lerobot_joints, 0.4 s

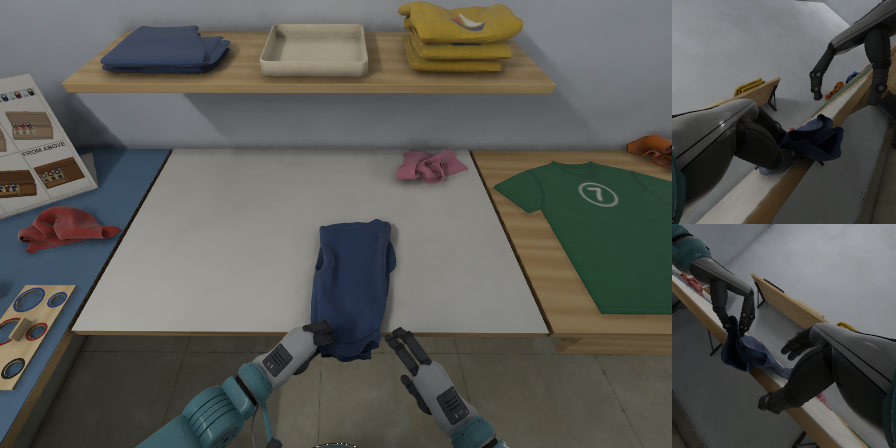R joints -31 24 -23 109 13 19 -8, 302 -115 26, 66 35 -66, 58 31 75, 74, tips 15 3 125, 21 91 126, 4 91 126. L joints -7 27 -43 102 13 10 -1, 345 17 26, 52 -53 -67, -48 47 -74, 1, tips 17 -34 125, 23 -49 125, 8 -50 127. Torso joints 354. Base. Head 0 50. Camera 130 0 606, 65 0 -76, 0 -100 0
{"right_j1.pos": -31.1, "right_j2.pos": 24.1, "right_j3.pos": -23.0, "right_j4.pos": 109.4, "right_j5.pos": 12.8, "right_j6.pos": 18.7, "right_j7.pos": -7.7, "right_grip.pos": 77, "right_thumb_x.pos": 15.3, "right_thumb_y.pos": 2.7, "right_thumb_z.pos": 124.7, "right_index_x.pos": 20.9, "right_index_y.pos": 91.5, "right_index_z.pos": 125.6, "right_middle_x.pos": 3.8, "right_middle_y.pos": 91.2, "right_middle_z.pos": 125.5, "left_j1.pos": -6.8, "left_j2.pos": 27.1, "left_j3.pos": -42.6, "left_j4.pos": 102.2, "left_j5.pos": 12.6, "left_j6.pos": 10.2, "left_j7.pos": -1.2, "left_grip.pos": 1, "left_thumb_x.pos": 16.7, "left_thumb_y.pos": -33.5, "left_thumb_z.pos": 125.4, "left_index_x.pos": 22.5, "left_index_y.pos": -49.2, "left_index_z.pos": 125.3, "left_middle_x.pos": 8.1, "left_middle_y.pos": -49.7, "left_middle_z.pos": 126.6, "t1.pos": 354.3, "forward.pos": 0.0, "left.pos": 0.0, "turn_left.pos": 0.0, "pan.pos": 0.0, "tilt.pos": 49.7}

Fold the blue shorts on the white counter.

{"right_j1.pos": -28.2, "right_j2.pos": 25.6, "right_j3.pos": -25.4, "right_j4.pos": 104.4, "right_j5.pos": 12.5, "right_j6.pos": 24.6, "right_j7.pos": -5.8, "right_grip.pos": 85, "right_thumb_x.pos": 15.3, "right_thumb_y.pos": -1.7, "right_thumb_z.pos": 124.7, "right_index_x.pos": 20.9, "right_index_y.pos": 95.1, "right_index_z.pos": 125.5, "right_middle_x.pos": 3.8, "right_middle_y.pos": 94.9, "right_middle_z.pos": 125.4, "left_j1.pos": -6.8, "left_j2.pos": 27.1, "left_j3.pos": -42.6, "left_j4.pos": 102.2, "left_j5.pos": 12.6, "left_j6.pos": 10.2, "left_j7.pos": -1.2, "left_grip.pos": 0, "left_thumb_x.pos": 18.3, "left_thumb_y.pos": -64.7, "left_thumb_z.pos": 112.3, "left_index_x.pos": 18.3, "left_index_y.pos": -30.9, "left_index_z.pos": 116.8, "left_middle_x.pos": 5.1, "left_middle_y.pos": -38.0, "left_middle_z.pos": 120.3, "t1.pos": 354.3, "forward.pos": -0.2, "left.pos": -0.2, "turn_left.pos": 0.0, "pan.pos": -0.1, "tilt.pos": 49.5}
